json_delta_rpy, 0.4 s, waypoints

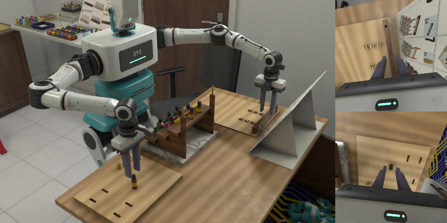R 475 -367 100, 0 1 -100, 8 -100 -1, 34. L 619 367 72, 0 0 -100, 100 7 0, 36. Base. Camera 1242 -1005 922, -58 64 -51, 75 66 -3

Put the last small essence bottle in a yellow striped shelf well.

{"right": {"position": {"x": -0.9, "y": 0.7, "z": -27.6}, "rotation": {"roll": -0.3, "pitch": -0.4, "yaw": 0.0}}, "left": {"position": {"x": -0.1, "y": -0.1, "z": 0.1}}}
